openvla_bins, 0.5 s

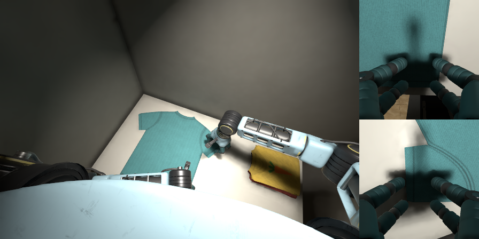R 180 122 690, 0 50 87, -59 -70 40, 34, tips 19 -26 131, 19 24 130, -19 24 130, -19 -24 130. L 1 293 596, -1 50 87, 93 33 -18, 33, tips 19 25 131, 19 -24 130, -19 -24 130, -19 24 130. Base. Camera 718, 0 -50 -87

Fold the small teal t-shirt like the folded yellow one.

128 132 136 129 130 133 78 128 128 128 128 128 128 128 128 128 128 128 128 132 143 127 128 130 130 77 128 129 129 128 126 129 128 126 129 128 130 129 128 128 128
